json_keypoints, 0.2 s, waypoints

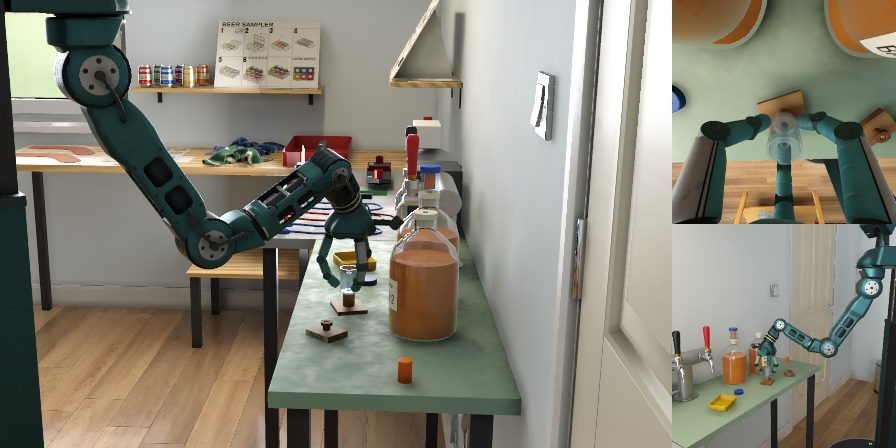R 561 -29 59, 0 0 -100, -93 -36 0, 36, tips 0 -27 152, 23 13 152, -23 13 152. Base. Camera -386 -1397 573, 54 81 -23, 83 -55 1
{"arm": {"points": [561.8, -29.1, 179.5, 587.7, -19.0, 59.4, 535.0, -39.4, 59.6], "thumb": [0.0, -26.6, 152.0], "index": [22.9, 13.2, 152.4], "middle": [-23.0, 13.3, 152.2]}, "base": [0.0, 0.0, 0.000]}

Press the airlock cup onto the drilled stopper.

{"arm": {"points": [561.7, -29.1, 180.0, 584.9, -20.0, 59.9, 537.8, -38.3, 60.1], "thumb": [0.0, -26.2, 152.1], "index": [20.9, 12.7, 152.6], "middle": [-21.1, 12.7, 152.5]}}
